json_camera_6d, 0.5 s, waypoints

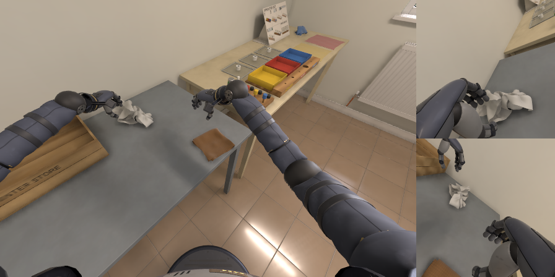R -27 -114 699, -17 49 85, -69 -68 26, 59, tips 15 10 124, 21 84 125, 4 84 125, -13 85 122, -28 87 109. L -394 -124 708, 0 40 92, -1 92 -40, 42, tips 15 -20 124, 21 -76 125, 4 -78 125, -13 -78 122, -28 -80 109. Base. Head 0 50. Camera 625, 0 -64 -77
{"right": {"position": [-0.027, -0.114, 0.699], "rotation": [-0.708, 0.542, -0.453, -0.685, -0.682, 0.256], "gripper": 0.059, "thumb": [0.015, 0.010, 0.124], "index": [0.021, 0.084, 0.125], "middle": [0.004, 0.084, 0.125], "ring": [-0.013, 0.085, 0.122], "little": [-0.028, 0.087, 0.109]}, "left": {"position": [-0.394, -0.124, 0.708], "rotation": [1.000, 0.011, -0.005, -0.013, 0.918, -0.396], "gripper": 0.042, "thumb": [0.015, -0.020, 0.124], "index": [0.021, -0.076, 0.125], "middle": [0.004, -0.078, 0.125], "ring": [-0.013, -0.078, 0.122], "little": [-0.028, -0.080, 0.109]}, "base": [0.000, 0.000, 0.000], "head": [0.001, 0.873]}

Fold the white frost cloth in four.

{"right": {"position": [-0.026, -0.114, 0.699], "rotation": [-0.708, 0.542, -0.453, -0.685, -0.682, 0.256], "gripper": 0.059, "thumb": [0.015, 0.010, 0.124], "index": [0.021, 0.084, 0.125], "middle": [0.004, 0.084, 0.125], "ring": [-0.013, 0.085, 0.122], "little": [-0.028, 0.086, 0.109]}, "left": {"position": [-0.403, -0.141, 0.745], "rotation": [0.993, 0.096, -0.074, -0.115, 0.933, -0.341], "gripper": 0.045, "thumb": [0.015, -0.017, 0.124], "index": [0.021, -0.077, 0.125], "middle": [0.004, -0.077, 0.125], "ring": [-0.013, -0.078, 0.122], "little": [-0.028, -0.080, 0.109]}, "base": [0.000, 0.000, 0.000], "head": [0.001, 0.873]}
